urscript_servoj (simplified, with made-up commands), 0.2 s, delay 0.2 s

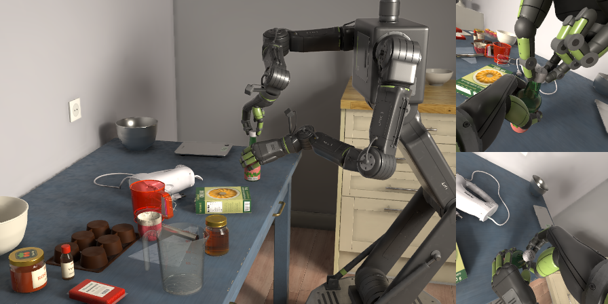R joints 88 3 -104 92 66 -106 143, 454 -7 194, -1 -1 -100, 58 -81 0, 18, tips 9 29 123, 23 62 125, 6 61 125, -10 43 56, -22 42 51. L joints 11 16 -55 104 -38 -54 125, 470 -20 101, 52 -63 -57, -81 -57 -11, 29, tips 17 -19 124, 21 -60 125, 2 -67 125, -14 -70 121, -30 -65 109. Torso joints 449. Camera 588 2037 753, -2 -96 -29, -100 3 -1
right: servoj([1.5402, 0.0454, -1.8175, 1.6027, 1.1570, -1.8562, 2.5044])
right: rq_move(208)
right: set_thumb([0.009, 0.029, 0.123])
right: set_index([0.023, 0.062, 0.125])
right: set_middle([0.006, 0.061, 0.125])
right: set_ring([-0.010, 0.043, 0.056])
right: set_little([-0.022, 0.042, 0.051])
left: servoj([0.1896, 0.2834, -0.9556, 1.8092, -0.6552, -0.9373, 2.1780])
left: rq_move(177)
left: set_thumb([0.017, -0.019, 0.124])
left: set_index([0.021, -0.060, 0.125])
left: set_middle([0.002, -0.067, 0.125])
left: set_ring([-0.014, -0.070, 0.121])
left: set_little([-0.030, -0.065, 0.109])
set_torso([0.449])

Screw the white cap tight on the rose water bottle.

right: servoj([1.5303, 0.0343, -1.8117, 1.5753, 1.1731, -1.8720, 2.5358])
right: rq_move(248)
right: set_thumb([0.021, 0.053, 0.115])
right: set_index([0.022, 0.053, 0.122])
right: set_middle([0.005, 0.049, 0.120])
left: servoj([0.1875, 0.2795, -0.9540, 1.8052, -0.6576, -0.9406, 2.1766])
left: rq_move(217)
left: set_thumb([0.020, -0.062, 0.108])
left: set_index([0.020, -0.041, 0.117])
left: set_middle([0.003, -0.057, 0.121])
left: set_ring([-0.013, -0.065, 0.120])
left: set_little([-0.028, -0.060, 0.108])
set_torso([0.453])
